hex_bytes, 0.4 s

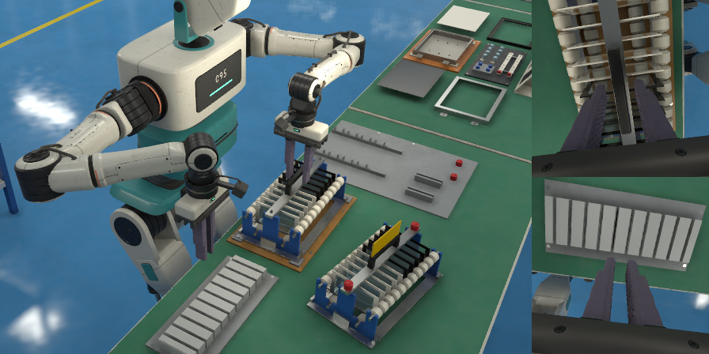R -107 942 999, 0 100 0, -50 0 -86, 15. L 109 969 1318, 0 100 0, -86 0 51, 37. Base. Camera 1116, 2 60 80, 100 -3 0

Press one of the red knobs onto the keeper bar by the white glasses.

800800800800800800E1E75679462D82B81F756B66800800800
